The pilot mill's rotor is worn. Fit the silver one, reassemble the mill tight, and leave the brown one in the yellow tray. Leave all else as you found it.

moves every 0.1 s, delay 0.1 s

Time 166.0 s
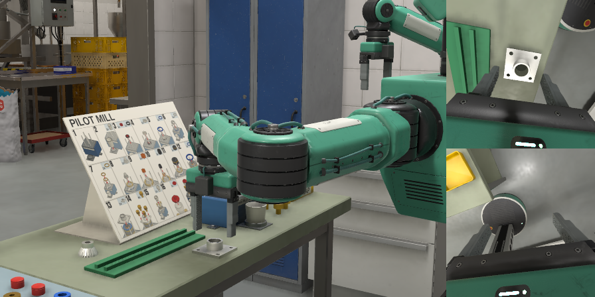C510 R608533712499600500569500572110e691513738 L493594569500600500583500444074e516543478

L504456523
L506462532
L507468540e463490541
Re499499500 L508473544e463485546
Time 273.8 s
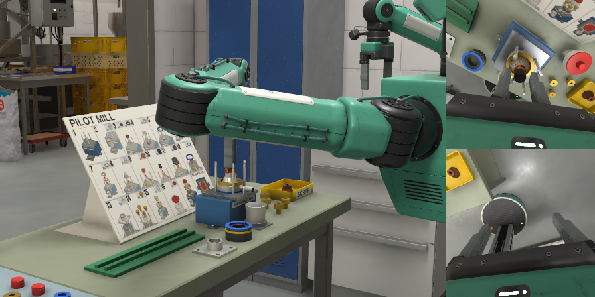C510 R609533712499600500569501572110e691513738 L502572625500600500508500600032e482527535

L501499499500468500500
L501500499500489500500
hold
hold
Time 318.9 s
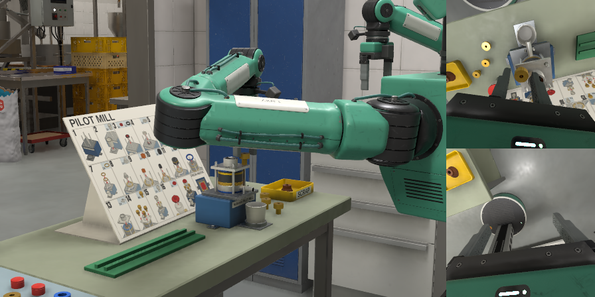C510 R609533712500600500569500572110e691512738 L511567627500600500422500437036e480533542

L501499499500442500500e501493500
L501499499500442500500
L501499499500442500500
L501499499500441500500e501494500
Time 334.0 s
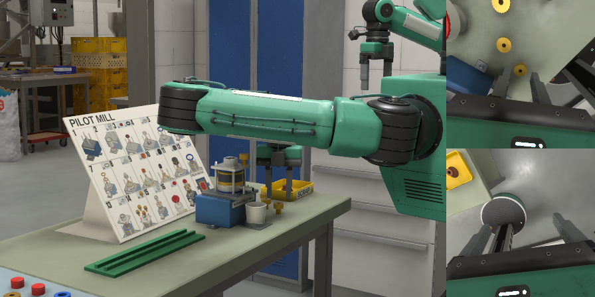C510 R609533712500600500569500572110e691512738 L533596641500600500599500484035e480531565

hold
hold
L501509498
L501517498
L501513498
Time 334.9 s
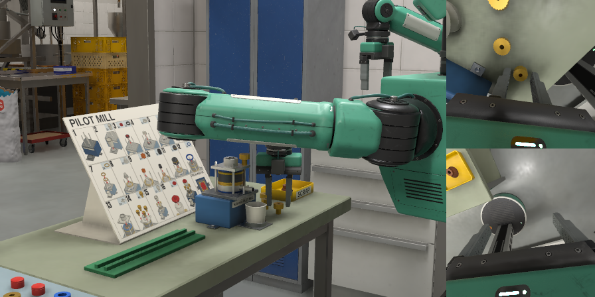C510 R609533712500600500569500572110e691512738 L533601640500600500599500484035e479534565

hold
hold
hold
L500492500
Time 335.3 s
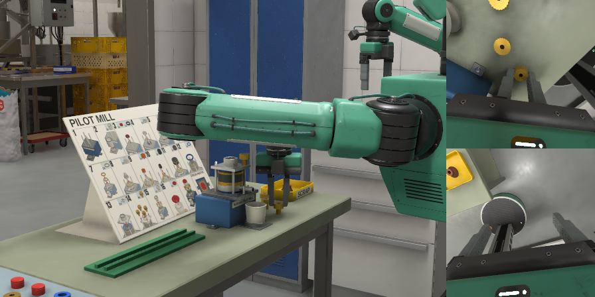C510 R609533712500600500569500572110e691512738 L532601640500600500599500484024e479534564

L500480500
L500466499e502481497
L501456498e503475496
L498451498499490500500e504475496
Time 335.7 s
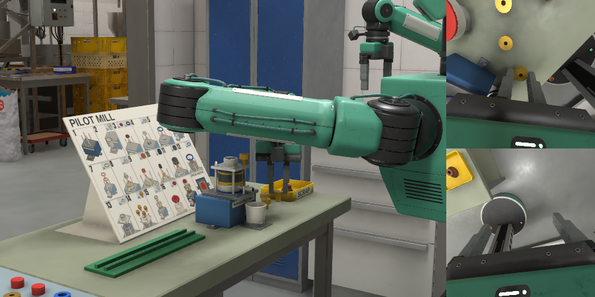C510 R609533712500600500569500572110e691512738 L532590640500600501599500484024e480530564

L495451497499473500500e504475492
L489454495500460500500e505475486
L483458492500454500500e505478481
L478465489500451499500e505483477
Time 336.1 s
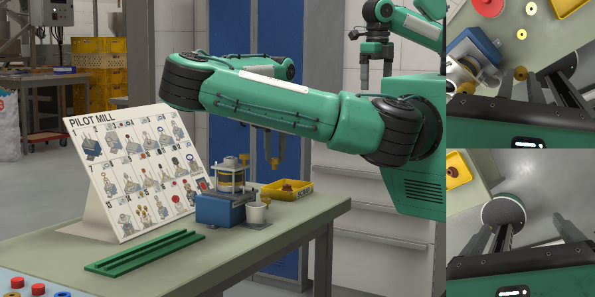C510 R609533713500600500569500572110e691512738 L529570639500600500596500528024e482518559

L475472488500450500500e504488476
L472478487499450500500e504490476
L471481487499450500500e504492475
L470483486500450500500e505494477
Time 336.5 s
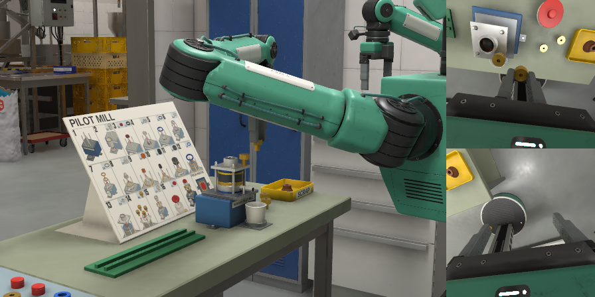C510 R609533712500600500569500572110e691512738 L517558634501600500550500586024e484512549

L470483486500450501500e505495478
L468483485500450501500e505496479
L465485484500450500500e505498480
L467497485500454500500e503502482
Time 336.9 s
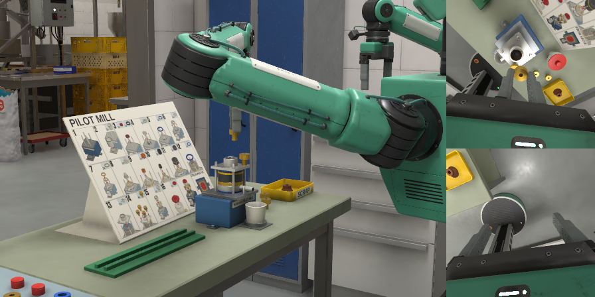C510 R609533712500600500569500572110e691513738 L503551628500600500477500597024e486510538

L475514488499462500500e500508487
L486523493500473500500e499509492
L495522497500485501500
L500514499500494501500
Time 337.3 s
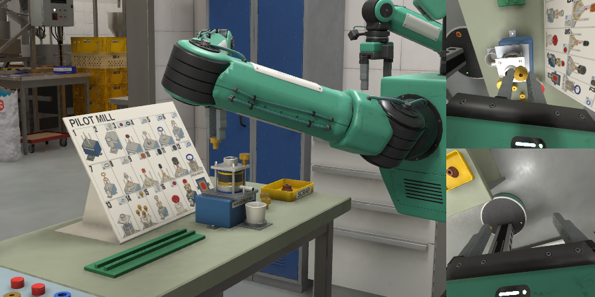C510 R608533712500600500569500572110e691512738 L494557624501600500432500573024e487512531

L501505499
hold
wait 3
L502499500
hold
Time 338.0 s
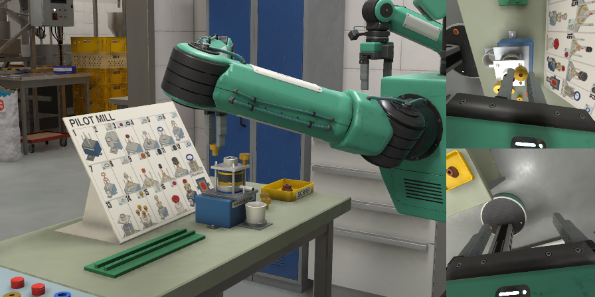C510 R609533712500600500569500572110e691512738 L494560623500600500430500572024e486514531

hold
hold
L501503499
L501508499
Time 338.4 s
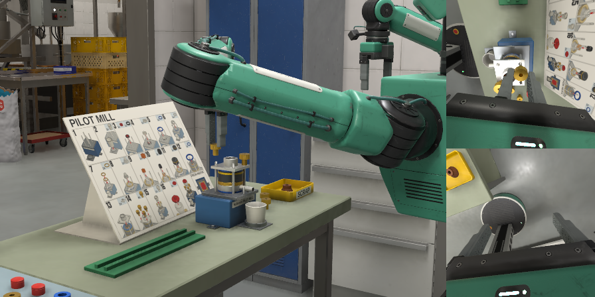C510 R609533712500600500569500572110e691512738 L494560624500600500430500572024e486513531

L501510499
L501510499
L501509499
L501508499
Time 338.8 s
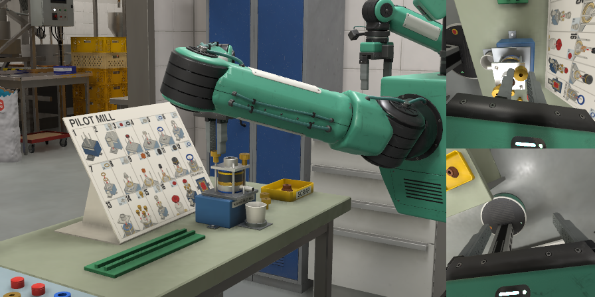C510 R609533712500600500569500572110e691512738 L494565624500600500430500572024e486515531

L501505499
hold
hold
L500504498500523500500
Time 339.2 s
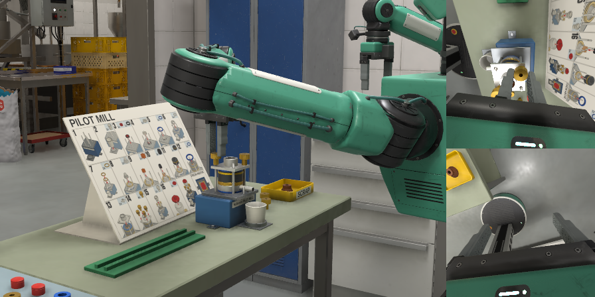C510 R609533712500600500569500572110e691512738 L494565624500600500430500572024e486516531

L500504498500546500500e499504501
L500503498500554500500
L500503499500555500500
L500503499500556500500
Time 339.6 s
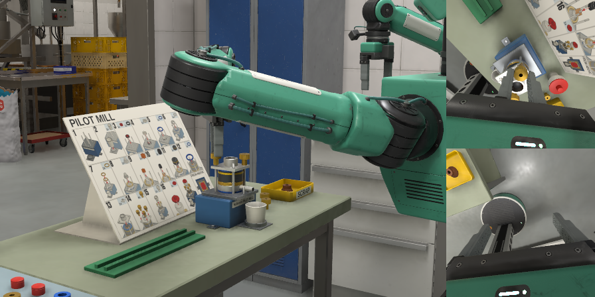C510 R609533712500600500569500572110e691513738 L494565623500600500487500599024e485517531

L500503499501556500500e499504501
L500503500501555500500
L500503500500555500500
L500503500501556500500
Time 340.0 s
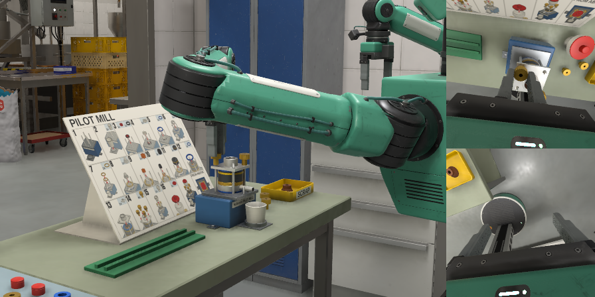C510 R609533712500600500569500572110e691513738 L494565623500600500564500577024e485519531

L500503500501556500500e498507501
L501503501501556500500
L501503501501556500500e499503502
L501503501501555500500
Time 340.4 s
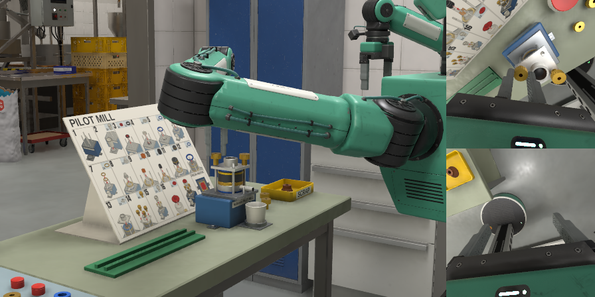C510 R609533712500600500569500572110e691512738 L494565623500600500600500504024e484522531

L502503501500555500500
L502503501500556500500
L502503501501556500500e499504502
L503503501501556500500
